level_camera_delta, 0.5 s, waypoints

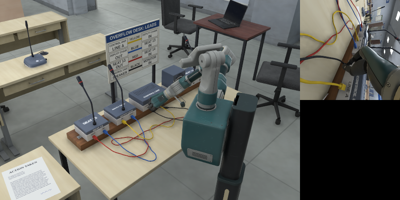R 15 1057 1521, -41 79 46, -75 -1 -67, 0, tips 29 36 124, 18 49 125, 6 44 68, -10 41 61, -22 40 55. Base. Camera 1128, 0 55 84, 100 0 0

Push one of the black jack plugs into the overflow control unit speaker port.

R498502501500500500500t487510498i501494498m500500500r500500500l500500500 B500500500
